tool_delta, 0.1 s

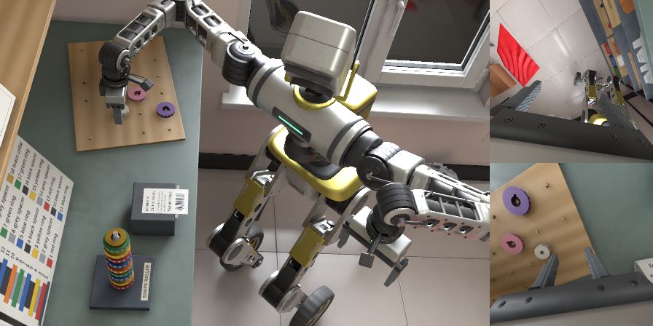R -234 1225 1113, 0 100 0, 2 0 -100, 50. L 347 1038 578, 0 100 0, -72 0 69, 110. Base. Camera 1323, 7 78 62, 100 -9 0

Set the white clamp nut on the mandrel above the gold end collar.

R495457519500500500500 L500500500 B500500500
